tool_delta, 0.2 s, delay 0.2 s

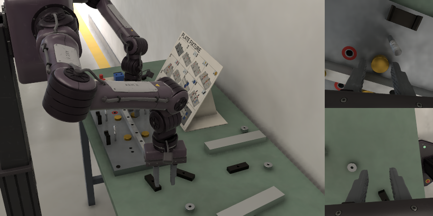R 7 796 955, 0 100 0, -99 0 -16, 34. L -117 915 1538, 0 100 0, 55 0 -84, 39. Base. Camera 963, 0 50 86, 100 0 0

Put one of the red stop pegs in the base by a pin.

R500500500 L503444451500500500493 B500500500
